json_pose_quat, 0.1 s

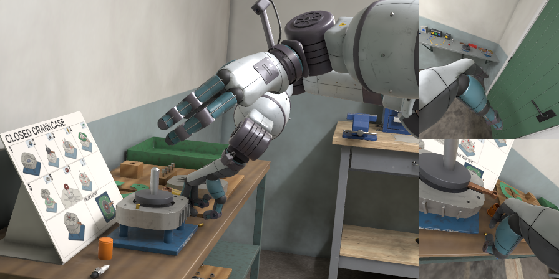R 639 -65 884, 0 0 -100, 93 -37 0, 8, tips 24 38 133, 26 78 135, 8 54 93. L 531 590 1237, 79 5 -61, 9 -100 3, 119, tips 21 14 152, 30 -130 154, 6 -130 154. Base. Camera 272 1553 1380, 21 -96 -17, -97 -23 7
{"right": {"position": [0.639, -0.065, 0.884], "rotation": [0.002, -0.827, -0.562, 0.000], "gripper": 0.008, "thumb": [0.024, 0.038, 0.133], "index": [0.026, 0.078, 0.135], "middle": [0.008, 0.054, 0.093]}, "left": {"position": [0.531, 0.590, 1.237], "rotation": [0.005, -0.896, -0.047, -0.441], "gripper": 0.119, "thumb": [0.021, 0.014, 0.152], "index": [0.030, -0.130, 0.154], "middle": [0.006, -0.130, 0.154]}, "base": [0.000, 0.000, 0.000]}

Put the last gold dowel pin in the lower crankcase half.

{"right": {"position": [0.640, -0.064, 0.878], "rotation": [0.002, -0.834, -0.551, 0.000], "gripper": 0.007}, "left": {"thumb": [0.021, 0.013, 0.152]}}
